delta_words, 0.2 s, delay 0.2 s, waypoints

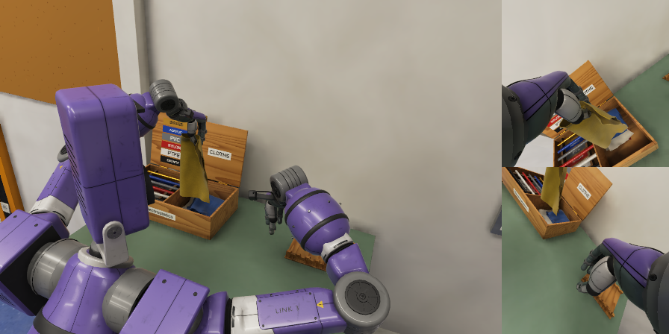R 94 585 792, 0 100 0, -4 0 100, 26, tips 15 26 124, 21 67 125, 4 68 125, -12 67 121. L -144 458 1049, 7 99 12, -49 14 -86, 0, tips 15 -40 123, 21 -54 125, 4 -55 124, -13 -51 122. Base. Camera 787, 3 46 89, 100 -6 0

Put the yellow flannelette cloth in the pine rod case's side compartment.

R down 1 away 1 close 1t500500500i500499500 L right 3 down 28 away 9 ccw 1t502495498i500504498m500499500r500499500 B500500500
